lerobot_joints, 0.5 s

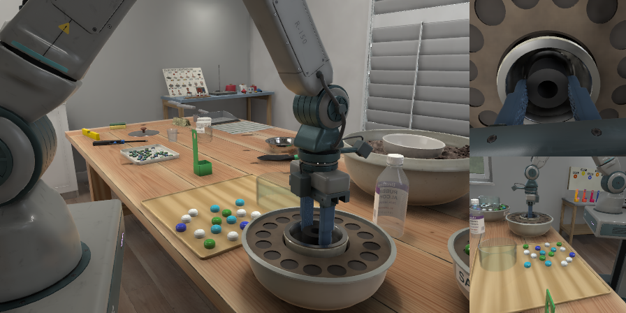R joints -3 33 7 116 -7 31 6, 506 65 99, 0 0 -100, 15 -99 0, 43. Torso joints 436. Camera 235 -447 398, 23 94 -27, 97 -25 -2
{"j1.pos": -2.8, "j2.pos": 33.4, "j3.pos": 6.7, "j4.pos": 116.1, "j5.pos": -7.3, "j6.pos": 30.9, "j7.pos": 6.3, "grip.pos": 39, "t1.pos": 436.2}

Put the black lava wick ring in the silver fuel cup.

{"j1.pos": -3.0, "j2.pos": 34.9, "j3.pos": 6.4, "j4.pos": 116.3, "j5.pos": -7.6, "j6.pos": 29.2, "j7.pos": 6.6, "grip.pos": 30, "t1.pos": 436.2}
